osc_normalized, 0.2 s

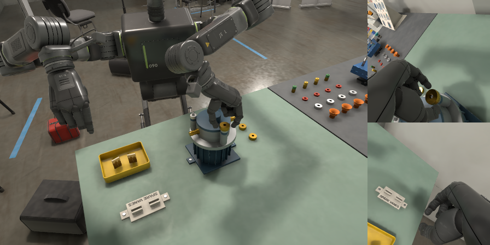R 564 -221 1048, 0 1 -100, 97 26 0, 7, tips 15 31 124, 15 63 125, 6 44 74, -10 40 66, -22 39 60. L 560 127 980, 1 0 -100, -17 -99 0, 20, tips 15 -23 124, 15 -72 126, 6 -43 74, -10 -41 66, -22 -39 59. Base. Camera 1037 -51 1417, -76 10 -65, 17 98 -5

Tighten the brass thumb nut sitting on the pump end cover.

[0.003, 0.001, -0.001, 0.000, 0.000, 0.000, 0.85, 0.000, 0.000, 0.000, 0.000, 0.000, 0.000, 0.000, 0.000, 0.000, 0.000, 0.000, 0.000, 0.000, 0.000, 0.000, -0.001, -0.002, -0.005, 0.003, 0.006, 0.606, 0.59, 0.000, 0.000, 0.000, 0.000, 0.000, 0.000, 0.000, 0.000, 0.000, 0.000, 0.000, 0.000, 0.000, 0.000, 0.000, 0.000, 0.000, 0.000]
